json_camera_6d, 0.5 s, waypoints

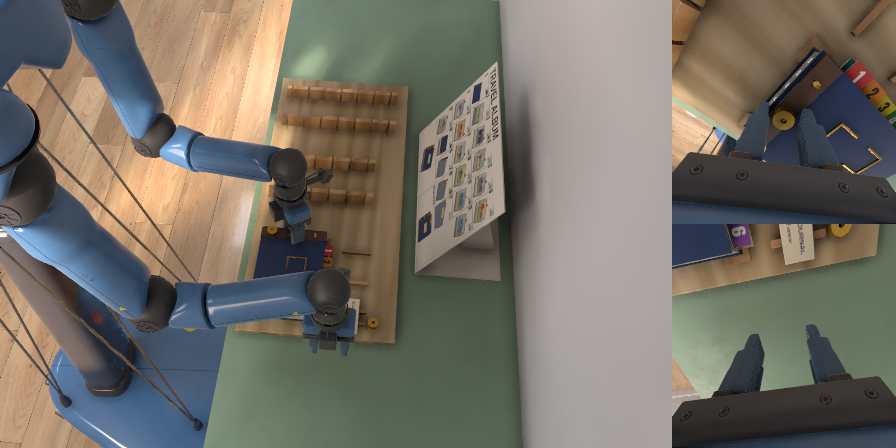R -12 239 1413, 0 57 82, 100 8 -5, 48. L -94 14 1596, 0 56 83, 43 75 -51, 34. Base. Camera 1399, 0 -57 -82
{"right": {"position": [-0.012, 0.239, 1.413], "rotation": [0.092, -0.820, 0.565, 0.996, 0.078, -0.048], "gripper": 0.048}, "left": {"position": [-0.094, 0.014, 1.596], "rotation": [0.905, -0.351, 0.241, 0.426, 0.747, -0.510], "gripper": 0.034}, "base": [0.000, 0.000, 0.000]}

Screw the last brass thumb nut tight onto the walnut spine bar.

{"right": {"position": [0.019, 0.214, 1.430], "rotation": [-0.427, -0.745, 0.512, 0.904, -0.349, 0.247], "gripper": 0.034}, "left": {"position": [-0.077, -0.040, 1.604], "rotation": [0.905, -0.351, 0.241, 0.426, 0.747, -0.510], "gripper": 0.034}, "base": [0.000, 0.000, 0.000]}
